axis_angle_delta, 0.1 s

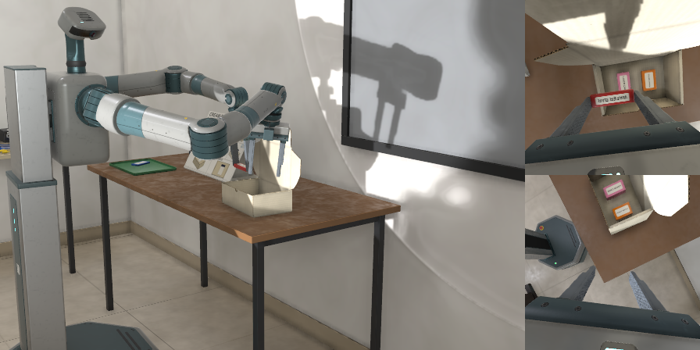R 542 -424 197, 0 21 -98, 86 -49 -10, 80. L 637 -83 148, 9 1 -100, 0 -100 -1, 99. Base. Camera -518 -2315 652, 48 85 -21, 87 -49 0

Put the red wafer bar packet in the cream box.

right position: 0.0 0.0 0.0
left position: 1.2 -4.2 -4.5; rotation: -0.45 -0.87 -0.21 0.6; gripper: 8.5
base: 0.0 0.0 0.0
